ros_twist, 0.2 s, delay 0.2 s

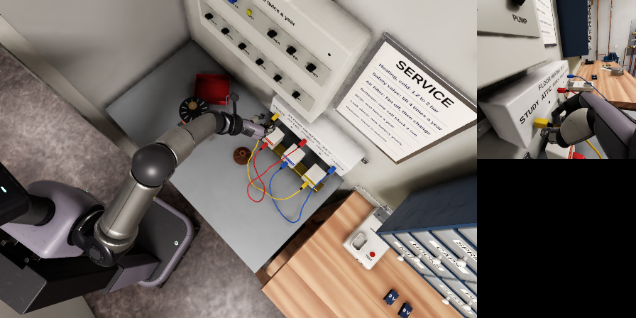R 619 -326 224, 82 -21 -53, -24 -97 0, 13, tips 13 21 105, 13 58 105, 5 37 62, -9 34 55. Base. Camera 232 -443 1154, 23 14 -96, 53 -85 1

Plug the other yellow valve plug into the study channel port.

twist: {linear: {x: 0.011, y: -0.005, z: -0.008}, angular: {x: 0.00, y: 0.00, z: 0.00}}
gripper: {position: 0.007}
thumb: {thumb_x: 0.000, thumb_y: 0.009, thumb_z: -0.001}
index: {index_x: 0.000, index_y: -0.007, index_z: -0.005}
middle: {middle_x: 0.000, middle_y: 0.000, middle_z: 0.000}
ring: {ring_x: 0.000, ring_y: 0.000, ring_z: 0.000}
cmd_vel: {linear: {x: 0.000, y: 0.000}, angular: {z: 0.00}}
